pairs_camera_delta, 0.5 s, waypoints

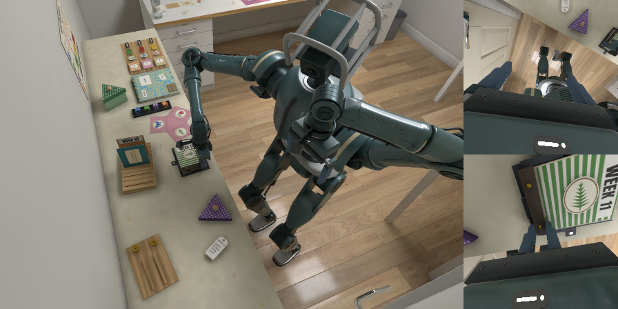R -130 34 1339, -2 62 78, -38 -73 57, 21. L 191 22 790, -2 61 79, -55 -67 50, 110. Base. Camera 1114, 2 -61 -79

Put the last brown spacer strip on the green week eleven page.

R: position x=+0 y=+4 z=+4 rotation rx=+0.1 ry=+0.2 rz=-0.2 grip=-21 | L: position x=+0 y=+0 z=+0 | base forward=+0 left=+0 turn_left=+0.0
